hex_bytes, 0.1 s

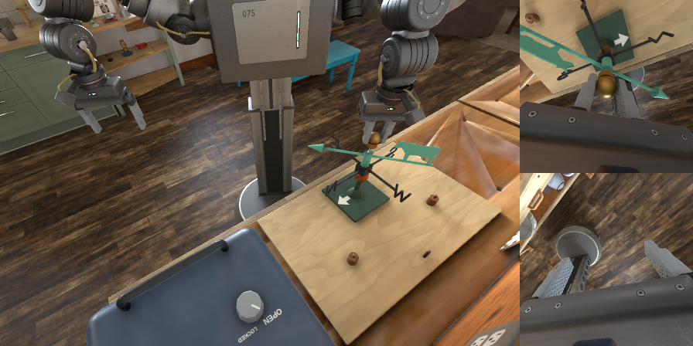R -400 376 537, 0 100 0, -100 0 -5, 110. L 257 424 486, 0 100 6, -100 0 7, 30. Camera 679, -5 74 67, 100 7 0

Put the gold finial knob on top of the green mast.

800800800800800800000806800839800800800C75
